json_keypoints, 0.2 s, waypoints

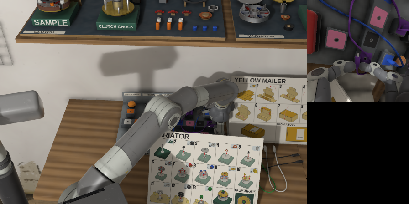R 402 -697 907, 26 -6 -96, 94 -23 26, 6, tips 0 -17 158, 30 124 158, 0 13 160, -30 121 160. Base. Camera -694 62 2160, 71 -29 -64, -40 -92 -2
{"arm": {"points": [371.1, -689.8, 1022.5, 389.3, -693.8, 903.2, 414.1, -699.9, 910.2], "thumb": [0.0, -17.2, 158.2], "index": [30.3, 123.8, 157.5], "middle": [0.0, 12.6, 159.7], "ring": [-30.3, 121.0, 160.3]}, "base": [0.0, 0.0, 0.000]}

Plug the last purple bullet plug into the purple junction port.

{"arm": {"points": [372.0, -688.2, 1024.6, 392.7, -694.4, 906.2, 411.5, -699.0, 911.4], "thumb": [0.0, -11.2, 155.2], "index": [30.3, 110.9, 167.8], "middle": [0.0, 5.6, 155.7], "ring": [-30.3, 109.8, 168.4]}}
